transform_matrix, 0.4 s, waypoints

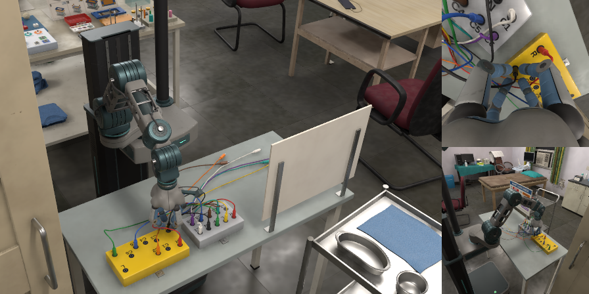R 516 -211 82, 0 1 -100, 0 -100 -1, 24, tips 0 -21 157, 22 0 158, 0 21 157, -21 0 157. Base. Camera 1520 -892 1289, -60 53 -60, 63 77 5
matrix: 1.000 0.002 -0.001 0.516 0.002 -1.000 0.009 -0.211 -0.001 -0.009 -1.000 0.082; gripper: 0.024; thumb: 0.000 -0.021 0.157; index: 0.022 0.000 0.158; middle: 0.000 0.021 0.157; ring: -0.021 0.000 0.157
base: 0.000 0.000 0.000

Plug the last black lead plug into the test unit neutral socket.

matrix: 1.000 0.003 0.003 0.515 0.003 -1.000 -0.001 -0.209 0.003 0.001 -1.000 0.086; gripper: 0.022; thumb: 0.000 -0.020 0.157; index: 0.019 0.000 0.157; middle: 0.000 0.019 0.157; ring: -0.019 0.000 0.157
